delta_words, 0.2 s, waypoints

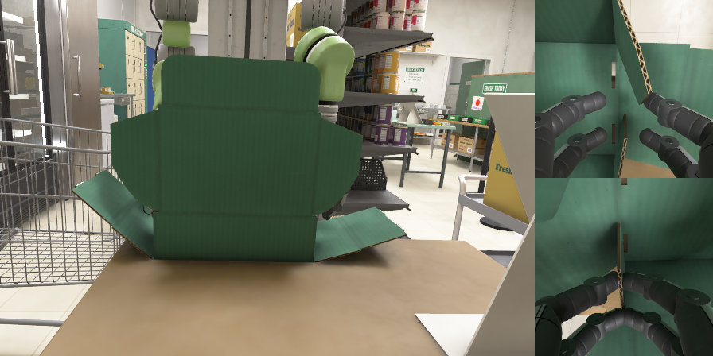R -158 182 585, 4 76 -65, 100 0 7, 0, tips 19 -8 144, 18 4 143, -18 5 143, -18 -5 143. L 87 192 654, 0 100 0, 100 0 7, 32, tips 19 25 147, 18 -24 146, -18 -23 146, -18 23 146. Base. Camera 253, 1 21 98, 100 -5 0

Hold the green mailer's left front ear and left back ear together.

R down 6 near 1 tipaway 0t500517490i499476486m500476486r500523486 L left 2 near 1 tipaway 0 close 28t500485495i500521492m500521492r500480492 B500500500
